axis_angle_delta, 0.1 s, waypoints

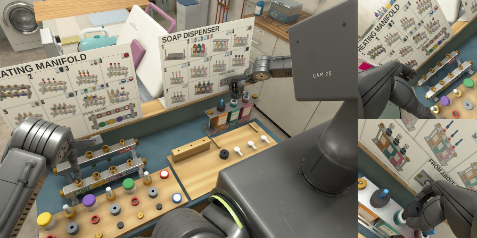R 585 -315 186, 0 0 -100, 100 0 0, 32, tips 12 17 104, 17 61 106, 3 62 105, -10 55 102, -23 56 92. L 401 347 332, 0 0 -100, -100 0 0, 81, tips 13 10 103, 18 -89 104, 3 -90 105, -11 -90 102, -24 -88 86. Base. Camera -13 275 794, 64 -33 -69, -46 -89 1

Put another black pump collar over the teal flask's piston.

right position: -0.1 0.1 -1.7; rotation: 0.15 -0.07 -0.99 0.9; gripper: 1.7; thumb: 0.1 1.4 -0.3; index: 0.0 -1.0 -0.2; middle: 0.0 -0.6 -0.2; ring: 0.0 0.0 0.0; little: 0.0 0.0 0.0
left position: 0.0 0.0 0.0
base: 0.0 0.0 -0.1
